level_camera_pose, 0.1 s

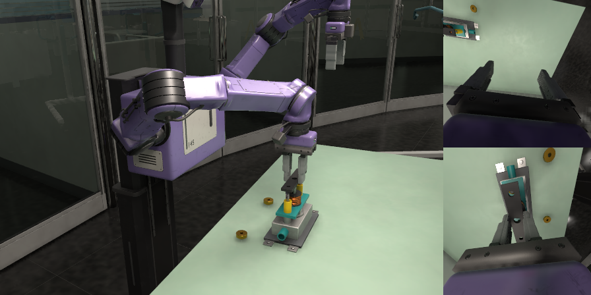R 176 459 1008, 0 100 0, -90 0 44, 28. L 343 216 1314, 0 100 0, 47 0 88, 94. Base. Camera 609, -1 35 94, 100 3 0
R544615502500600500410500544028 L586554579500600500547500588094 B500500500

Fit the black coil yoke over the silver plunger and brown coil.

R544615502500600500410500544021
